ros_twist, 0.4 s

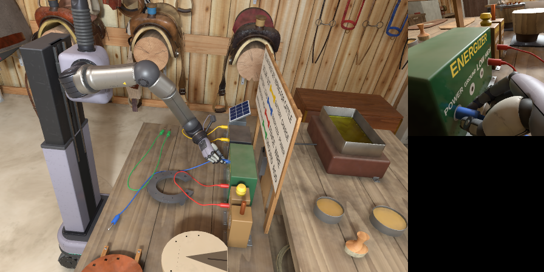R 632 -207 63, 81 0 -59, -1 -100 -1, 1, tips 11 31 103, 13 52 105, 6 38 54, -9 35 49. Base. Camera 562 -1122 759, -1 84 -54, 100 6 7

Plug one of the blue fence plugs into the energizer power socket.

twist: {linear: {x: 0.004, y: 0.000, z: -0.003}, angular: {x: 0.00, y: 0.01, z: 0.00}}
gripper: {position: 0.020}
thumb: {thumb_x: -0.004, thumb_y: -0.057, thumb_z: 0.017}
index: {index_x: -0.007, index_y: 0.054, index_z: 0.017}
middle: {middle_x: -0.001, middle_y: -0.001, middle_z: 0.007}
ring: {ring_x: 0.000, ring_y: -0.002, ring_z: 0.016}
cmd_vel: {linear: {x: 0.000, y: 0.000}, angular: {z: 0.000}}
